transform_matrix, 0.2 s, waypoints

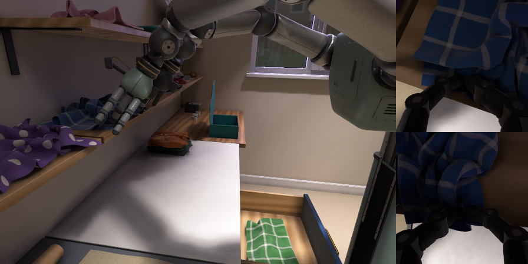R 758 99 1098, 57 15 -81, 18 -98 -5, 11, tips 0 -15 145, 23 103 129, 0 14 146, -23 102 129. L 771 239 1098, 56 17 -81, 29 -96 0, 1, tips 0 13 145, 23 -103 129, 0 -5 147, -23 -103 129. Base. Camera 445 797 1268, 16 -93 -32, -98 -18 2
right matrix: 0.803 0.182 0.567 0.758 0.119 -0.982 0.147 0.099 0.584 -0.050 -0.810 1.098; gripper: 0.011; thumb: 0.000 -0.015 0.145; index: 0.023 0.103 0.129; middle: 0.000 0.014 0.146; ring: -0.023 0.102 0.129
left matrix: 0.779 0.285 0.559 0.771 0.231 -0.958 0.167 0.239 0.583 -0.001 -0.812 1.098; gripper: 0.001; thumb: 0.000 0.013 0.145; index: 0.023 -0.103 0.129; middle: 0.000 -0.005 0.147; ring: -0.023 -0.103 0.129
base: 0.000 0.000 0.000

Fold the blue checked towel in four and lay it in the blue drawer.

right matrix: 0.806 0.185 0.563 0.757 0.121 -0.981 0.149 0.102 0.580 -0.052 -0.813 1.093; gripper: 0.000; thumb: 0.000 -0.011 0.145; index: 0.023 0.102 0.129; middle: 0.000 0.009 0.146; ring: -0.023 0.104 0.128
left matrix: 0.779 0.287 0.557 0.773 0.231 -0.958 0.171 0.238 0.582 -0.005 -0.813 1.095; gripper: 0.000; thumb: 0.000 0.008 0.145; index: 0.023 -0.102 0.129; middle: 0.000 -0.001 0.146; ring: -0.023 -0.103 0.128
